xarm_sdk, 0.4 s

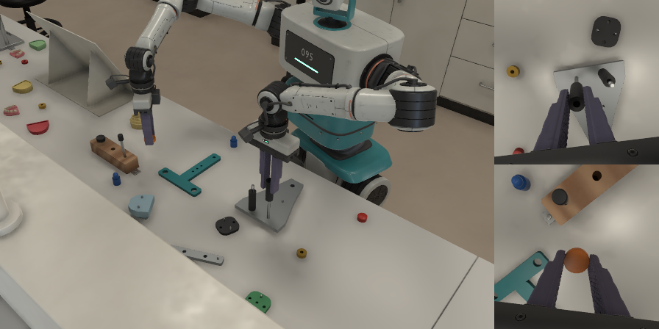R 530 -250 92, 0 0 -100, -51 -86 0, 34. L 388 175 139, 1 0 -100, 26 -97 0, 20. Base. Camera 969 930 966, -44 -65 -62, -83 55 1
right.set_servo_cartesian([530.3, -249.7, 91.5, 179.9, 0.1, -30.3])
right.set_gripper_position(226)
left.set_servo_cartesian([388.3, 175.2, 138.5, 180.0, -0.4, 15.1])
left.set_gripper_position(131)
base.move(0.0, 0.0, 0.0)

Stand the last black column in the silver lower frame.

right.set_gripper_position(1)
left.set_servo_cartesian([388.4, 175.2, 117.4, 180.0, -0.4, 15.1])
left.set_gripper_position(5)
